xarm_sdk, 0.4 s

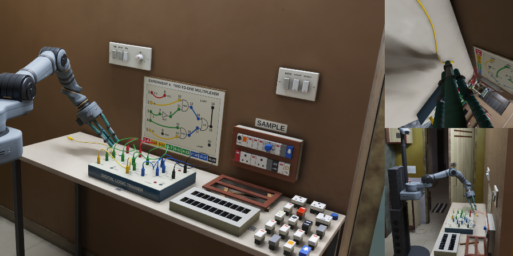R 724 39 59, 30 -57 -77, 95 6 32, 25. Base. Camera -688 -1132 682, 84 46 -28, 49 -87 7
arm.set_servo_cartesian([723.5, 39.4, 58.5, 157.3, 34.0, 80.6])
arm.set_gripper_position(167)
base.move(0.0, 0.0, 0.0)

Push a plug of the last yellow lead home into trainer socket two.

arm.set_servo_cartesian([730.8, 20.3, 51.0, 157.3, 33.9, 80.5])
base.move(0.0, -0.1, 0.0)
